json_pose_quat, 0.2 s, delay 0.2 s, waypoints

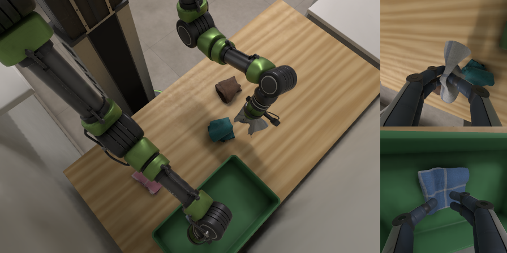R 600 -237 854, 3 21 -98, 8 97 21, 23, tips 0 -20 145, 12 20 146, -12 19 147. L 497 166 976, 5 34 -94, -14 -93 -34, 0, tips 0 11 144, 12 -3 146, -12 -3 147. Base. Camera 526 -238 1750, -21 25 -94, 75 66 1
{"right": {"position": [0.600, -0.237, 0.854], "rotation": [0.009, 0.043, 0.993, 0.108], "gripper": 0.023, "thumb": [0.000, -0.020, 0.145], "index": [0.012, 0.020, 0.146], "middle": [-0.012, 0.019, 0.147]}, "left": {"position": [0.497, 0.166, 0.976], "rotation": [0.174, -0.982, 0.072, -0.012], "gripper": 0.000, "thumb": [0.000, 0.011, 0.144], "index": [0.012, -0.003, 0.146], "middle": [-0.012, -0.003, 0.147]}, "base": [0.000, 0.000, 0.000]}

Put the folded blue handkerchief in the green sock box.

{"right": {"position": [0.601, -0.234, 0.860], "rotation": [0.007, 0.043, 0.996, 0.077], "gripper": 0.024, "index": [0.012, 0.019, 0.146]}, "left": {"thumb": [0.000, -0.012, 0.132], "index": [0.012, 0.015, 0.136], "middle": [-0.012, 0.017, 0.136]}}
